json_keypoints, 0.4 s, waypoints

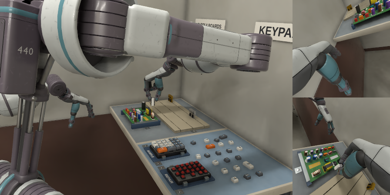R 648 38 112, 0 1 -100, -2 100 1, 6, tips 21 39 153, 24 74 155, 9 55 79. L 425 338 -14, 5 2 -100, -100 2 -5, 119, tips 21 14 152, 30 -130 154, 6 -130 154. Base. Camera -410 -621 528, 79 52 -32, 56 -83 2
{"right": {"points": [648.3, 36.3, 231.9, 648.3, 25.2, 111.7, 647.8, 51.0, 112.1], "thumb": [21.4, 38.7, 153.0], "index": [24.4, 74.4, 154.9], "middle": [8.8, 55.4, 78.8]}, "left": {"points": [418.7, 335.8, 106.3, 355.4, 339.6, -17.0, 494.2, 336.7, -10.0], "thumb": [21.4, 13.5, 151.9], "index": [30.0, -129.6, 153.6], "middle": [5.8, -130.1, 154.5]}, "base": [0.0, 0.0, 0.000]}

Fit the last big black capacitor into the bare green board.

{"right": {"points": [641.7, 76.1, 203.0, 645.3, 69.1, 82.8, 636.7, 87.2, 83.2], "thumb": [22.3, 48.3, 150.3], "index": [25.8, 64.9, 151.9], "middle": [8.8, 54.6, 79.3]}, "left": {"points": [418.9, 336.4, 106.4, 355.7, 339.9, -17.0, 494.5, 337.1, -9.8]}, "base": [-0.5, 0.4, 0.000]}
